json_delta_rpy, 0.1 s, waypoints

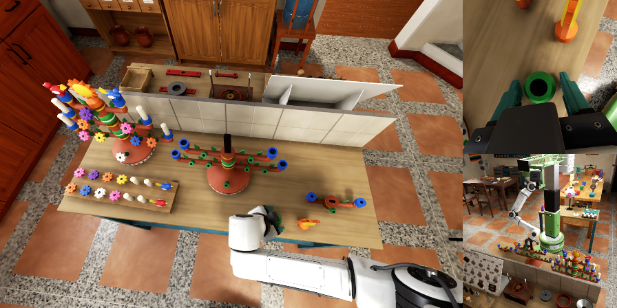R 649 114 24, 40 -41 -82, -71 -71 0, 62. Base. Head 20 63. Camera 502 217 720, 43 16 -89, 35 -94 0

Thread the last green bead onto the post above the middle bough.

{"arm": {"position": {"x": 0.7, "y": -1.1, "z": -1.3}, "rotation": {"roll": 0.0, "pitch": 0.0, "yaw": 0.7}, "grip": 0.34}, "head": {"pan": 0.4, "tilt": -0.5}}
